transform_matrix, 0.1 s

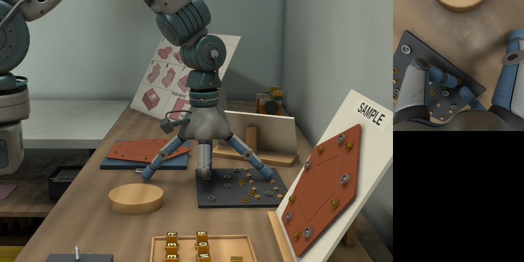R 510 -141 4, 3 -2 -100, 50 87 -1, 13, tips 0 -16 128, 123 0 138, 0 16 128, -124 0 138. Base. Camera 81 -976 358, 42 87 -26, 90 -44 0
matrix: -0.865 0.501 0.026 0.510 0.500 0.866 -0.022 -0.141 -0.034 -0.006 -0.999 0.004; gripper: 0.013; thumb: 0.000 -0.016 0.128; index: 0.123 0.000 0.138; middle: 0.000 0.016 0.128; ring: -0.124 0.000 0.138
base: 0.000 0.000 0.000

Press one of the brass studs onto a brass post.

matrix: -0.865 0.501 0.029 0.510 0.501 0.865 -0.022 -0.141 -0.036 -0.004 -0.999 -0.004; thumb: 0.000 -0.015 0.127; index: 0.124 0.000 0.138; ring: -0.125 0.000 0.138
